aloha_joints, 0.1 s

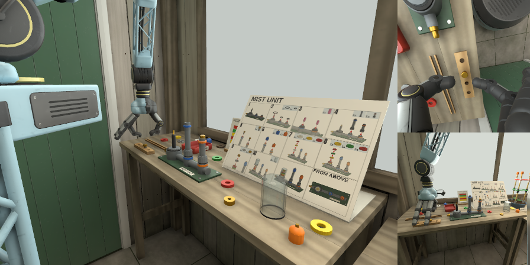R joints 18 45 29 116 -43 29 -87, 633 52 79, -1 0 -100, -63 78 1, 34, tips 0 -30 157, 30 124 157, 0 28 160, -30 124 157. Torso joints 544. Camera -216 -461 312, 93 28 -23, 28 -96 -1
[0.320, 0.791, 0.502, 2.032, -0.754, 0.515, -1.517, 0.22, 0.000, -0.030, 0.157, 0.030, 0.124, 0.157, 0.000, 0.028, 0.160, -0.030, 0.124, 0.157, 0.544]

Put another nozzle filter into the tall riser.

[0.280, 0.821, 0.478, 2.010, -0.770, 0.494, -1.487, 0.22, 0.000, -0.030, 0.157, 0.030, 0.124, 0.157, 0.000, 0.028, 0.160, -0.030, 0.124, 0.157, 0.544]
